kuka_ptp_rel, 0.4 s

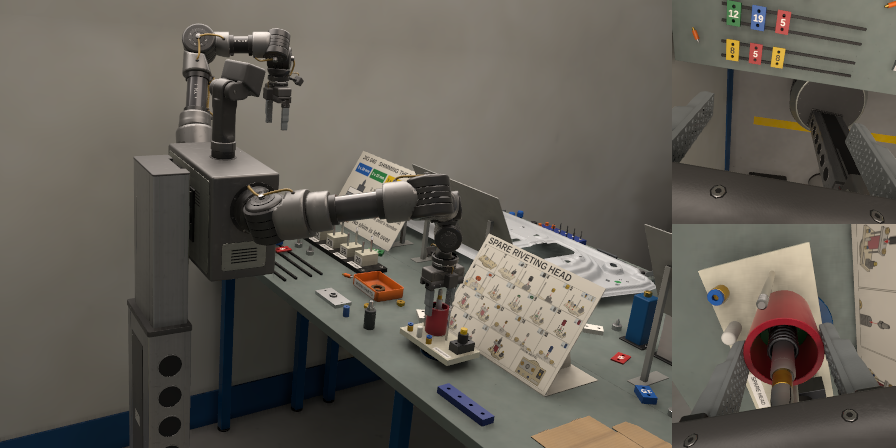R joints 111 39 -125 97 -67 13 -127, 543 -338 112, 0 0 -100, 100 7 0, 57. L joints -7 147 25 102 -84 57 123, 389 419 462, 0 0 -100, 0 -100 0, 110. Torso joints 747. Base. Camera -649 -1840 961, 47 82 -32, 88 -47 7

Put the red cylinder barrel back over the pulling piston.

R: PTP_REL {A1 -0.67, A2 0.09, A3 0.41, A4 -0.22, A5 -0.09, A6 -0.43, A7 -0.19}
R: GRIP(52.3)
L: PTP_REL {A1 -0.04, A2 -0.07, A3 0.07, A4 0.11, A5 0.08, A6 -0.08, A7 0.17}
